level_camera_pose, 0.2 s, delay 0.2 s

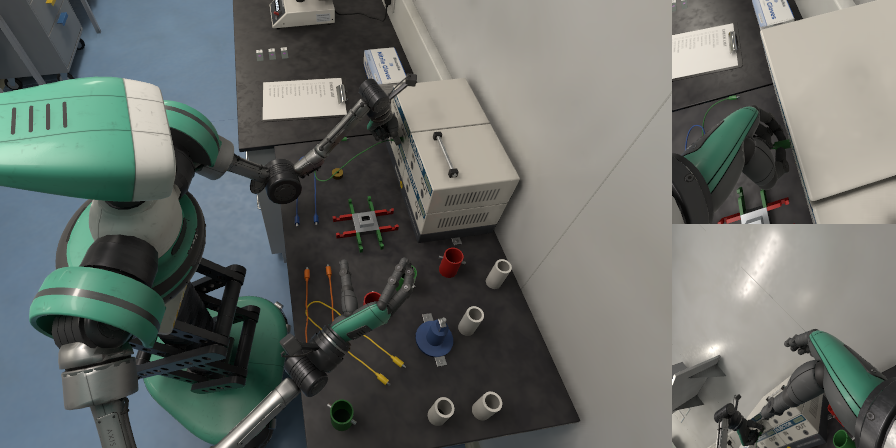R 64 675 386, 17 -16 97, 90 -37 -22, 96, tips 15 -12 123, 21 106 124, 4 106 125, -13 107 122, -28 104 102. L 176 863 895, 50 82 -28, 21 -42 -88, 0, tips 12 -37 105, 19 -58 108, 7 -46 62, -10 -43 56, -22 -42 51. Base. Camera 1016, 0 82 58, 100 1 0
R516669346517484597590463478096t500500500i500500500m500500500r500500500l500500500 L544716474550582472521458412000t500500500i500500500m500500500r500500500l500500500 B500500500

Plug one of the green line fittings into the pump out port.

L545715474550582472520457412001t500502500i500499500l501500500
